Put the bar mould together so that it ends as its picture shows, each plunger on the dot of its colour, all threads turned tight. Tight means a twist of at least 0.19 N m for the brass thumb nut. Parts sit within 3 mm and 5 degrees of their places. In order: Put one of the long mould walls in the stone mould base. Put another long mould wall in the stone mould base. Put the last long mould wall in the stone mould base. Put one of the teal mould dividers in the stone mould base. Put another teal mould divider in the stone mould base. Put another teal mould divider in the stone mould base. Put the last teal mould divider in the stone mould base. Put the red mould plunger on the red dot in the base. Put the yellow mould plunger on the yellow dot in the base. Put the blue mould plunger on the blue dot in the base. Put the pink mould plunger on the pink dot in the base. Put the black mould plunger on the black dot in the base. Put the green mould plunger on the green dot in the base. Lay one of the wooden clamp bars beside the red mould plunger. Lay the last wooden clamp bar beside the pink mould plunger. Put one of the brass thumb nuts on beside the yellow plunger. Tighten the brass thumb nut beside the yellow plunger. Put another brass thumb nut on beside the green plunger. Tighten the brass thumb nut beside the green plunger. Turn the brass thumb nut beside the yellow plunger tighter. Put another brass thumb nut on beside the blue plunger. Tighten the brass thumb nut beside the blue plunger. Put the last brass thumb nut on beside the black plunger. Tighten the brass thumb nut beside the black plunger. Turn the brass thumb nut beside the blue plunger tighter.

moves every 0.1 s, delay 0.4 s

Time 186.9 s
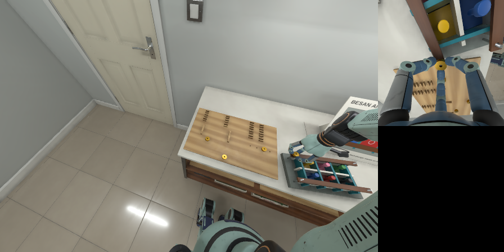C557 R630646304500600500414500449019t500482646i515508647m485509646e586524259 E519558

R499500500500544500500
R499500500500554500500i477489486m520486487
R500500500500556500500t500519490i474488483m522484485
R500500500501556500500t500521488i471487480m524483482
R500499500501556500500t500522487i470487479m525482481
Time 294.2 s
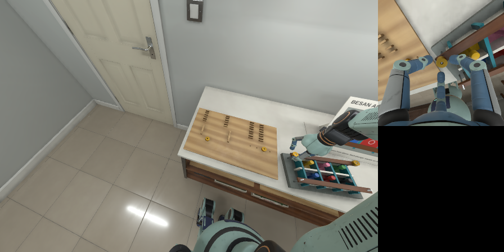C557 R628642304500600500530500405039t500472646i524514647m476514647e582521257 E519558

R448500514500450500500
R449500514499451500500
R449500515499451501500
R448500515500450501500
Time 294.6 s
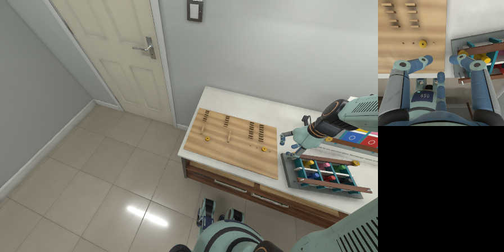C557 R610637309500600500579500438039t500472646i524514647m476514647e573517255 E519558

R449500514500452501500
R449500514500451501500
R448501515500450501500
R449501515500451501500
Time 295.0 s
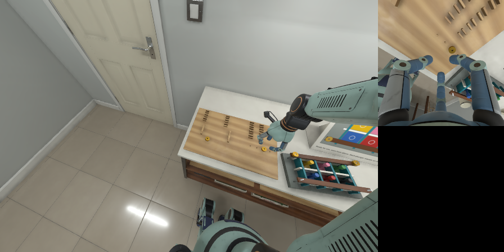C557 R588637315501600500600499508039t500472646i524514647m476514647e565515255 E519558

R448500515500450500500
R448500514500451500500
R448500514500451501500
R450502514500452501500
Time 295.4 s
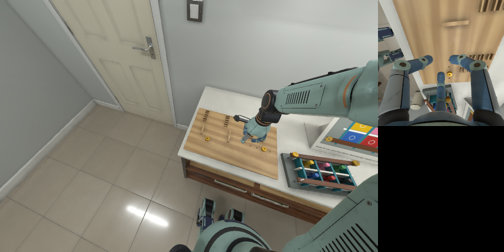C557 R566637320501600500568500573040t500472646i524514647m476514647e558516258 E519558

R452511514500454501500
R456522512500458501500
R470531509500471501500
R486535504500487500500
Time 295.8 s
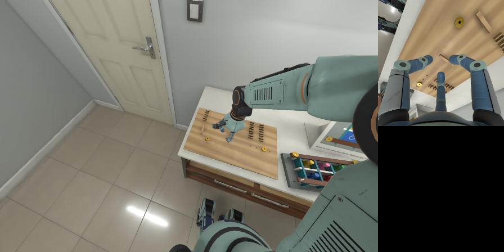C557 R543637326501600500500500600040t500472646i524514647m476514647e551518262 E519558

R497530501500496500500
R500520500
R501510499
hold
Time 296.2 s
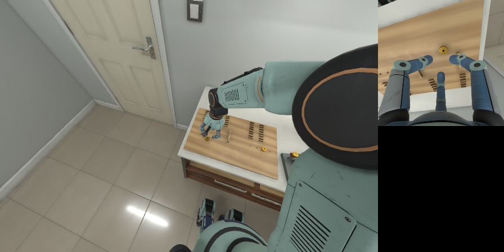C557 R528647331500600500451501587039t500472646i524514647m476514647e545525272 E519558

hold
hold
hold
R499508500500498500500
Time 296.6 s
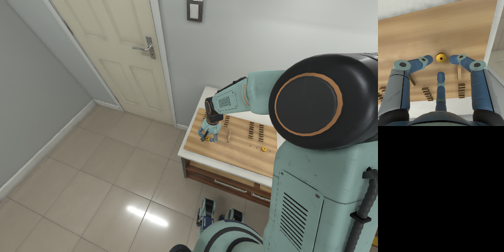C557 R527655331500600500449501586040t500472646i524514647m476514647e544528275 E519558

R499516500500496500500
R499518500
R499515500
R500509500
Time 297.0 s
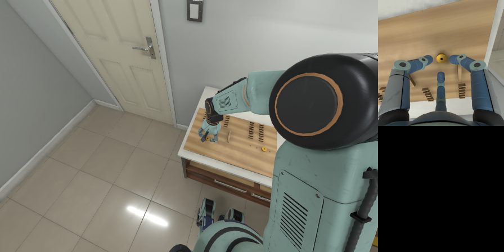C557 R527656331500600500448500585040t500472646i524514647m476514647e544529276 E519558

hold
hold
Rt500505500i495497500m504497500
R500500500500499500500
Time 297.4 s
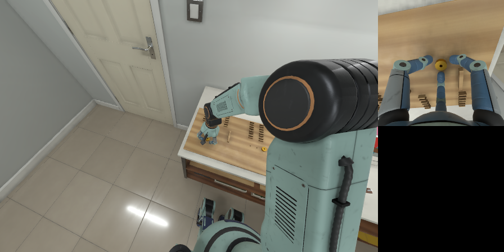C557 R527662331500600500446500584040t500472646i524514647m476514647e543532279 E519558

Rt500505500i495497500m504498500
Rt500505500i495497500m505498500
Rt500505500i495497500m505498500
Rt500505500i495497500m505497500
Rt500505500i495497500m505497500
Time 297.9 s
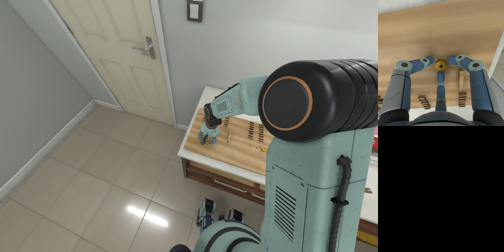C557 R527662331500600500445500584031t500477646i520512647m479512647e543532279 E519558

Rt500504498i494496497m506496497
Rt500513493i483490489m517490490
Rt500521488i473485481m526485482
R500498500t500523487i472484480m528484480
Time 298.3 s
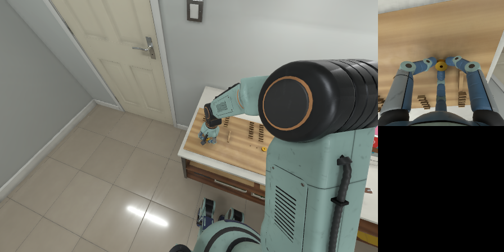C557 R527662331500600500445500584022t500482647i516510648m483510648e543532279 E519558

R500486500
R500472500t500521488
R501456499
R504446497500499500500i472487481m527483480
